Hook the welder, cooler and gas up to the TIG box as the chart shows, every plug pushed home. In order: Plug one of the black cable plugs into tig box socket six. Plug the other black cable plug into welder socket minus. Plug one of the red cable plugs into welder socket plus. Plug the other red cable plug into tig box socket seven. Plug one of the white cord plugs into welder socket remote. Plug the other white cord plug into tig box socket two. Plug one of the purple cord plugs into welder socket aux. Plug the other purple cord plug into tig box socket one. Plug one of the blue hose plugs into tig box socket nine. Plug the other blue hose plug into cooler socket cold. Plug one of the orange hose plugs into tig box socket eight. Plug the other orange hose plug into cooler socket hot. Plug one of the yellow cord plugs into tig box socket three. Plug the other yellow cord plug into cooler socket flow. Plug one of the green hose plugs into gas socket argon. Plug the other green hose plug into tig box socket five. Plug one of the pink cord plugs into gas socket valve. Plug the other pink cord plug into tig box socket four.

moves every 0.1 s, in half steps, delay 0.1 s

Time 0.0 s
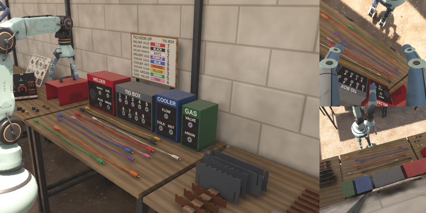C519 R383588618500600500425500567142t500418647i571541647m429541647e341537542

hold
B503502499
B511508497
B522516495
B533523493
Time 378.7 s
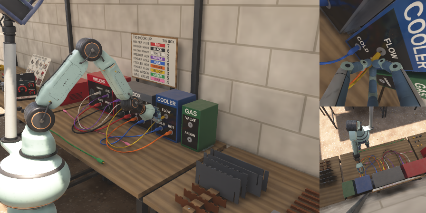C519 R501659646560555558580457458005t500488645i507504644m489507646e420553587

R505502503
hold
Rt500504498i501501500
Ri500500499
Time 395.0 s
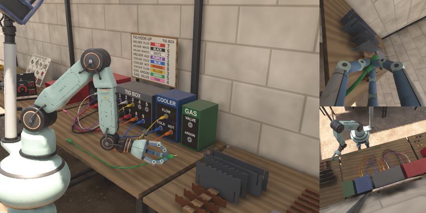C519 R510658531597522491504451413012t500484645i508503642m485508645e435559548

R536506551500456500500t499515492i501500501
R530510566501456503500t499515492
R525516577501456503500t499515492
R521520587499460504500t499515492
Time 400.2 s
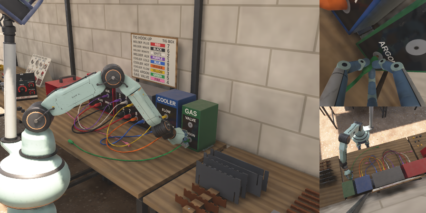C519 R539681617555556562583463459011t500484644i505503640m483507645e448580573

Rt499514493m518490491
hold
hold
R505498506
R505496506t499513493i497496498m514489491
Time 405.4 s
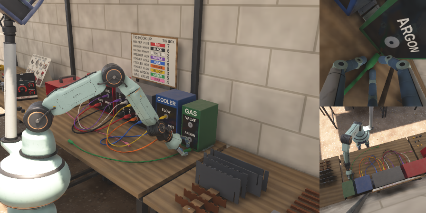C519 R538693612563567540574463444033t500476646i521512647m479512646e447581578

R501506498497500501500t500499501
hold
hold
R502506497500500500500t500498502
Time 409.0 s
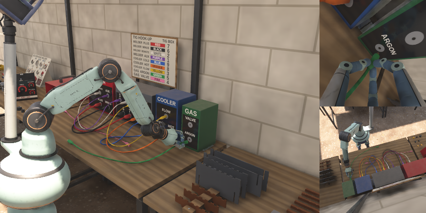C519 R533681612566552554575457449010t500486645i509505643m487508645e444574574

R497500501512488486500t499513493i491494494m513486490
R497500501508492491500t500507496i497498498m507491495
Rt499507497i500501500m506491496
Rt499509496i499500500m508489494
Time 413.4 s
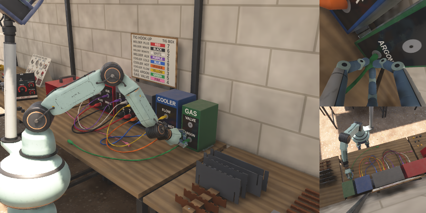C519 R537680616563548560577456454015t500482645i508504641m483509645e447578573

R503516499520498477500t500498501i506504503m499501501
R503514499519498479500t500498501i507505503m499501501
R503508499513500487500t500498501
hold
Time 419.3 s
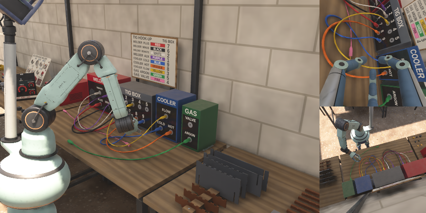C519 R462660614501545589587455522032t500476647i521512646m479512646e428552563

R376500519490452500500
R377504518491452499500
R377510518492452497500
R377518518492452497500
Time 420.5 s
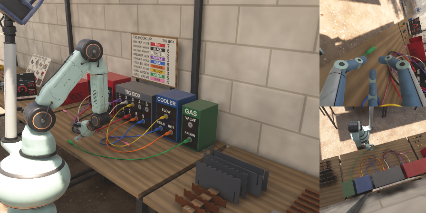C519 R388680626438560550532461586032t500476647i521512646m479512646e419554591

hold
hold
hold
hold
R487504513501500498500
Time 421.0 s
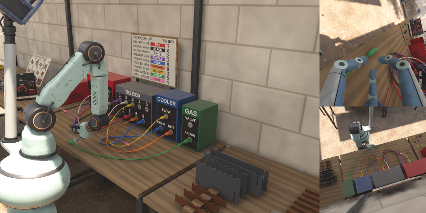C519 R387682627438560550531461586032t500476647i521512646m479512646e420557594

R471510524
R459520532500498500500
R456528536500498500500
R464538528
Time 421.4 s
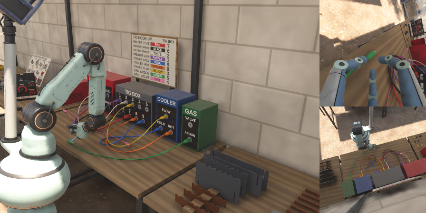C519 R380685632437560549530460587032t500476647i521512646m479512646e419559599

R476542520501500498500
R488536511
R497526505
R500514500
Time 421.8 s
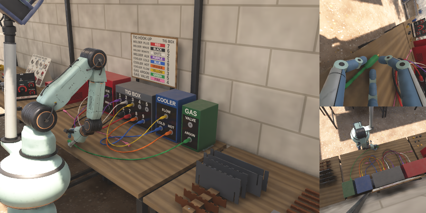C519 R375693636437560549530460587032t500476647i521512646m479512646e419567609

hold
hold
Rt500498501
hold
Rt500497501
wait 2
R502504501t500496501
R502508501
hold
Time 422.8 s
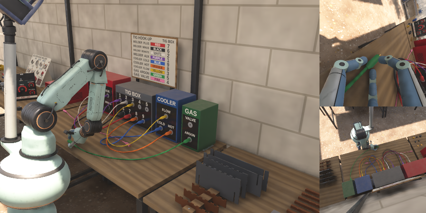C519 R375694636437560549530460587031t500477646i521512646m479512646e420569610

Rt500495502
Rt500494502m498499500
Rt500493502
Rt500493503m498499501
Rt500492503
Rt500500502i495497500m503496501
R499510504t500501500i496498499m502497499
R497514508t500508498i488493495m511492495
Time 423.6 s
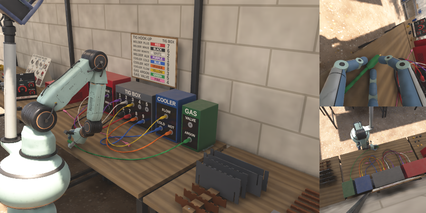C519 R375694636437560549530460587030t500478646i521511647m480513647e420570610

R496514509t500513494i481490489m518488489
Rt500513494i481489488m518488489
Rt500510496i485492492m515489491
R502508504
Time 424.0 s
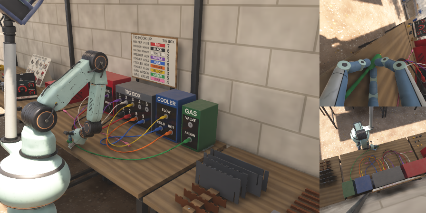C519 R375695637437560549530460587013t500486643i513506643m488509644e420571611

hold
R501506506t500509496i485492491
R502496504
R502484501
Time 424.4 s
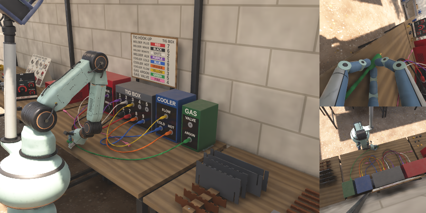C519 R375695637437560550530460586013t500486643i513507644m488510644e420571611

R505468496i487494492m513489491
R510454492t500506497i497499499m506493496
R511448491i501500501m505493496
R510448490t500505498i499499501m507494496
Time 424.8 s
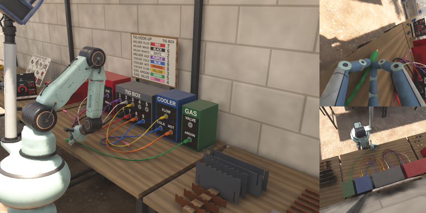C519 R376689636438560550530460586002t500488643i503502639m491507643e418564607

R505468493t500505498i495498498m508496496
Rt500495505i505504506m495504506
R502500501t500492504i507505505m493505505
Rt500500501i498499500m503500499
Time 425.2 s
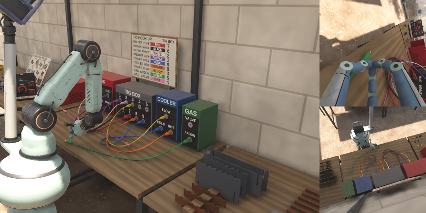C519 R378682635438561550530460586001t500490643i506503642m493503642e414557601

Rt500498501i503501501m498502501
Rt500506498i494496497m507496497
Rt500510495i488493493m512493493
Rt500514492i483490488m518490488
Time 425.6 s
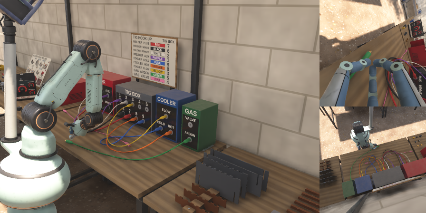C519 R378682635438560550530460586006t500487645i509505644m491505645e414557601

R506500495t500510495i486493491m514493491
R524500480t500501499i496499497m504499497
R537500470t500489502i510506502m490506502
R541500468499500502500t500484503i516510504m483510504
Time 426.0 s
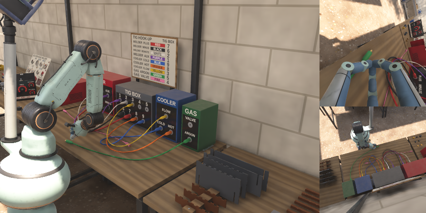C519 R380682633438560550530460586000t500491643i506502643m494502643e416557599

R532500474t500486503
R515500486
Rm496503501
Rm500501500
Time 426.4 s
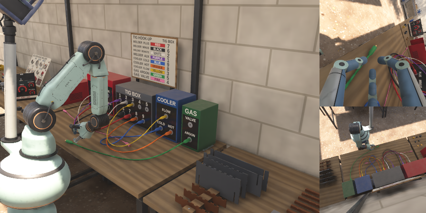C519 R387682627437560550530460587031t500476646i520511646m479511646e420557594

Ri500501500
hold
hold
R487504513499496497500
R470510526496494495500
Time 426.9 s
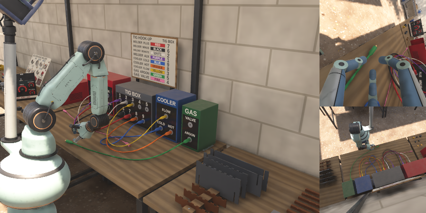C519 R386682628437561549530460587033t500475646i521512646m479512647e420557594

R459520535493492493500
R454528539494492491500
R461538532497494493500
R474544521498498496500
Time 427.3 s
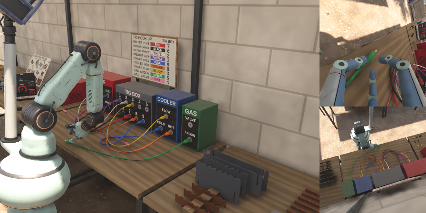C519 R377687636438566543522462590033t500475646i521512646m479512646e414558603

R486538510
R495526504
R500514500
Rt500499501
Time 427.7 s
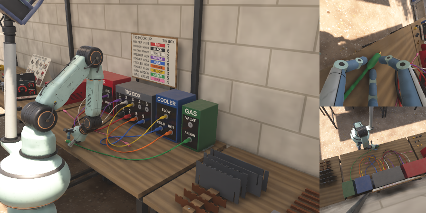C519 R374694637438566542522463590032t500477646i521512646m479513646e414565611

hold
Rt500497501m499499500
Rt500497501
Rt500496502m499498501
hold
Rt500496502
Rt500503501i495497500m504496500
R499510504t500510501i490494500m509493500
R497514505m505496499
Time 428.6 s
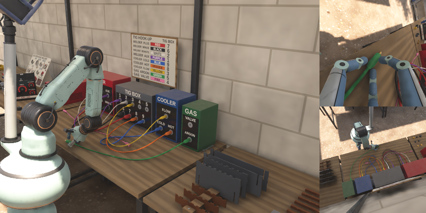C519 R374694637438567542522463590030t500478646i521512646m481512647e415565611

R497512505t500503501i496497500m504496500
Rt500499500i499499499m501496499
R498510506t500504497i491494495m509491495
Rt500511494i483490489m516487489
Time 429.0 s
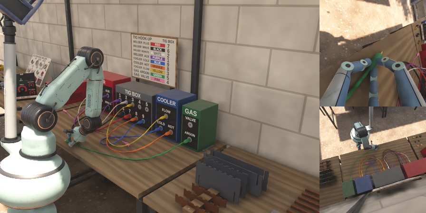C519 R374695637438566542522463590015t500487646i514509647m487511647e415566611

R499510504t500515492i478487486m521484485
R499508504i478488486m520485486
R502494504
R504478505
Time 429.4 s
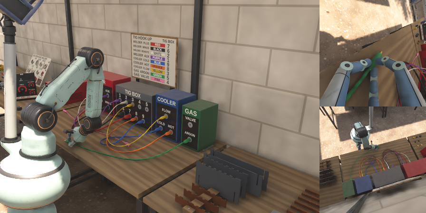C519 R374695637438566542522463590013t500488645i515507646m489510646e415567612

R511466502i481490489
R518460502t500514493i489494494m516487489
R522458503t500510495i501500501m511489492
R521462505500498500500t500505498i498500500m506494496
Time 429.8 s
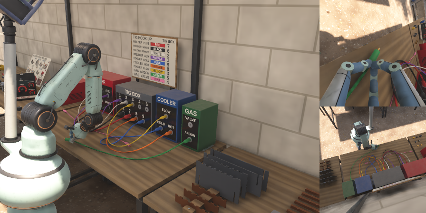C519 R376689638439567542522463590000t500491644i503501640m494506643e412560607

R517472504t500507497i495498498m508493495
R511482502t500497502i504503504m498501502
R506490502t500503499i497499500m505497498
R502498501t500500501i502502502m500500501
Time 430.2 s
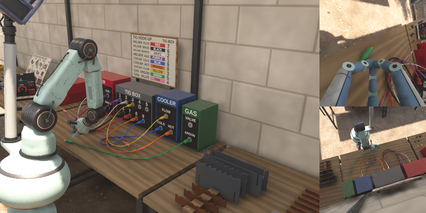C519 R380682639438567542521463590000t500491645i505502642m493504644e410554601

Rt500497502i504503503m496502503
hold
Rm497502501
Rt500499500m499501500
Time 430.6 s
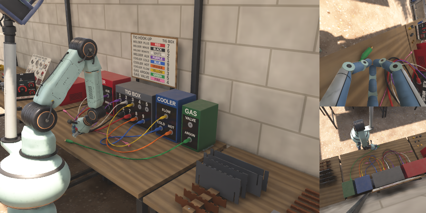C519 R380682639438567542521463590006t500488647i509505646m490505646e410554601

R497500501t500491500i508505500m492505500
R493502500500496500500t500488500i511506500m490506500
R487506501500492500500
R481510504500490500500
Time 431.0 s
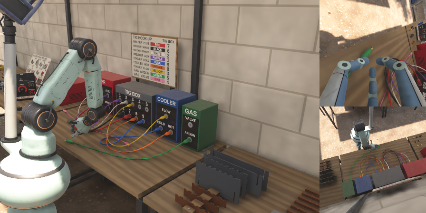C519 R379682639438567541519463591025t500479647i517510646m483510646e409554602

R481510504500490500500
R484506502500492500500
R490504500500494500500
R494502501
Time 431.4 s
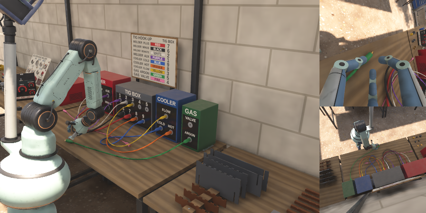C519 R375684640435567536513463592032t500476647i521512647m480512646e409556605

hold
hold
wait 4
R493514503
R486528507
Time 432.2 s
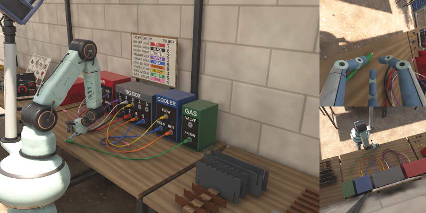C519 R375684640435567536512463592032t500476647i521512647m479512646e408556605

R487536508
R491540506
R495534504
R499522502
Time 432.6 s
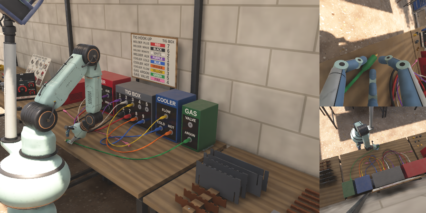C519 R372692641434567536512463592032t500476647i521512647m479512646e411563612

R500510500
R500506500499502497500
Rm499500500
Rt500497501
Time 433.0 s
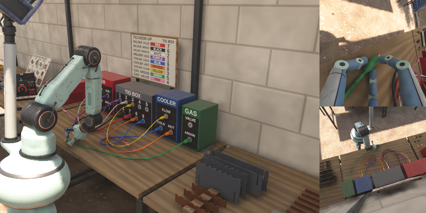C519 R372694641435567536513463592030t500478646i521512647m480513646e411565613

Rt500496501
hold
Rt500495502m498499501
hold
Rt500502502i495497500m503497501
R501508503t500502500i496498499m502498499
R499512504t500508497i488493495m511493495
R498512506t500513494i481489489m519488489
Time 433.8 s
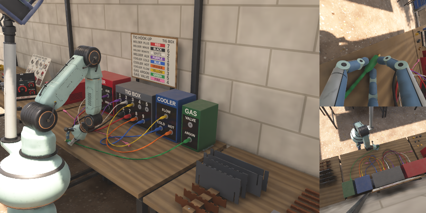C519 R372695641435567536513463592023t500482645i518510646m483511646e411565613

R499510504t500513494i480489489m519487489
Ri483491491
Rm515487490
Ri483492490
hold
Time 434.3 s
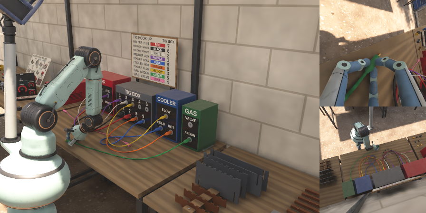C519 R372695641435567536513463592015t500484644i514507644m487510644e412566614

R502494504
R505478503
R511464502i486494492
R518458502t500508497i497499500m509490495
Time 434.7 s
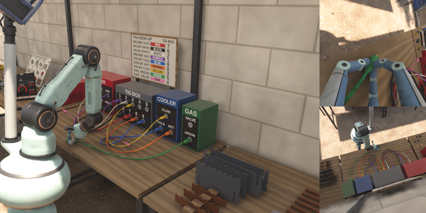C519 R373692642435567536513463592011t500483644i507504641m487510644e411564612

R519460504i500500501
R521462505t500509496m509489494
R517472504
R511482502m508489494
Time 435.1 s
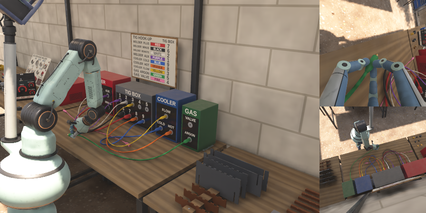C519 R377683643436567536513463592012t500483645i508504642m487509645e408556606

R506490502t500510495m508488494
hold
hold
hold
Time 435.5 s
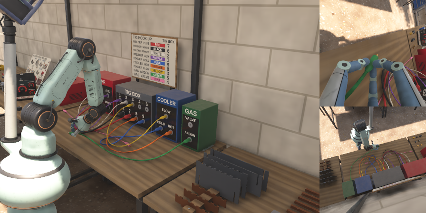C519 R378681643436567536513463592012t500483645i507504642m486509645e407554604

Ri501499500m508487493
hold
hold
hold
hold
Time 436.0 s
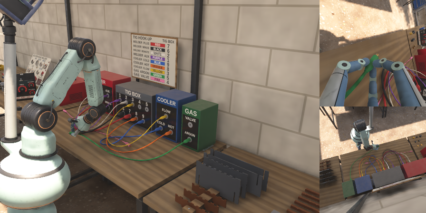C519 R378681643435567536513463592012t500483645i508504642m486509645e407554604

R508488498503506507500t500511494i501500501m508487493
R520472499507514512500
R531458497512524518500
R538448497515530520500
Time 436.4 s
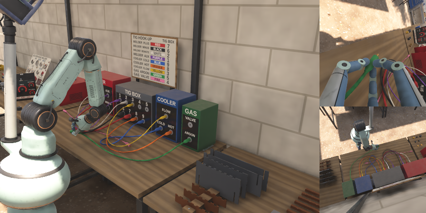C519 R380678643435564541519461590013t500483645i509504642m486509645e409554601

R544446499515534520500
R544446499516538518500
R545448502516538516500t499513493i499499499m510485491
R551448503516538516500t499515492i497497498m512483489
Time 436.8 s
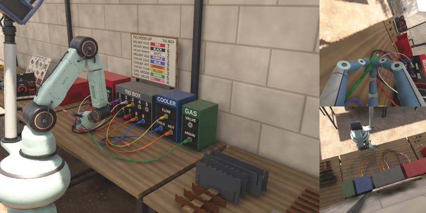C519 R389666643440548564547456577013t500483645i509504643m486509645e413551593

R560448507516536516500t499516491i495496497m514482488
R569448513515536513500t499516491
R574454516514538512500t499516492i496497498
R578460517512540511500t499515492
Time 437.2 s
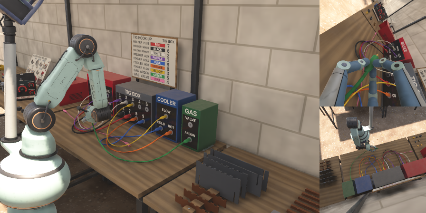C519 R403654645456534583570455555012t500483644i509504642m486508645e414548585

R580468518508540506500
R580474521505542503500
R577484526502544501500t499516492i497498499
R573494528498544499500
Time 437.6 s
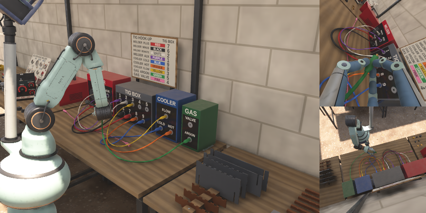C519 R421646649482526595586456528012t500483645i509504642m486508645e412546582

R567504529496544499500
R560510529493544500500
R551514528489544498500t499516491i499498499m514481488
R544516525489544498500
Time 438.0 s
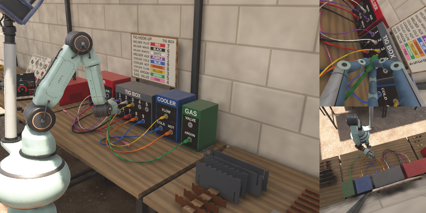C519 R438646656514528595590457500012t500483645i508503643m486508645e409545585

R534518521492544497500
R531522519495544494500t499516492
R541526525491542496500
R551530535488536504500
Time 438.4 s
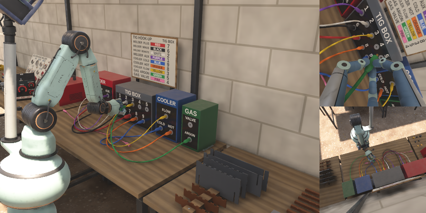C519 R447650660544531584585454473012t500483645i508503643m486508645e404546592

R562532544484530509500
R564530551481524514500
R560522553483518515500t499516492i500498500
R551516549487512513500t499516491
